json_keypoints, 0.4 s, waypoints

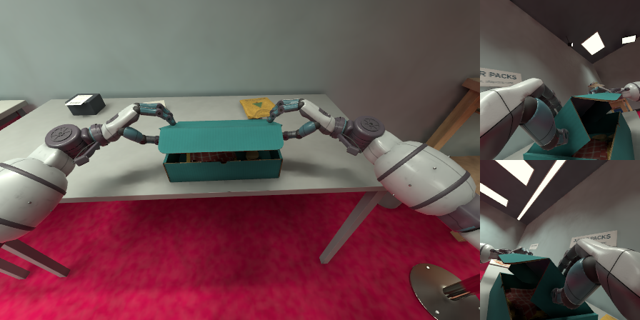R 761 -173 162, 26 82 -52, 41 39 82, 37, tips 21 30 153, 30 87 154, 6 87 154. L 775 181 160, 21 -83 -52, -38 42 -83, 39, tips 21 -29 153, 30 -88 154, 6 -88 155. Base. Head -5 42. Camera 247 -7 490, 74 -7 -67, -9 -100 0
{"right": {"points": [729.6, -270.7, 223.9, 748.9, -183.9, 138.5, 772.4, -161.8, 185.0], "thumb": [21.3, 30.1, 153.0], "index": [29.9, 87.1, 154.4], "middle": [5.9, 87.0, 154.0]}, "left": {"points": [750.5, 280.3, 221.6, 764.3, 193.0, 135.3, 786.4, 168.3, 183.7], "thumb": [21.5, -28.7, 152.6], "index": [29.8, -87.7, 154.2], "middle": [6.0, -87.9, 154.5]}, "base": [0.0, 0.0, 0.000], "head": [-0.089, 0.734]}

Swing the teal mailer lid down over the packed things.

{"right": {"points": [727.9, -270.5, 217.9, 748.9, -183.7, 133.0, 770.7, -161.5, 179.7], "thumb": [21.4, 30.2, 152.9], "index": [29.9, 86.7, 154.3], "middle": [5.9, 87.0, 154.1]}, "left": {"points": [748.8, 280.7, 215.8, 764.0, 193.2, 129.7, 784.9, 168.1, 179.6], "thumb": [21.5, -27.3, 153.6], "index": [29.8, -86.9, 154.0], "middle": [6.0, -87.9, 154.6]}, "head": [-0.090, 0.732]}
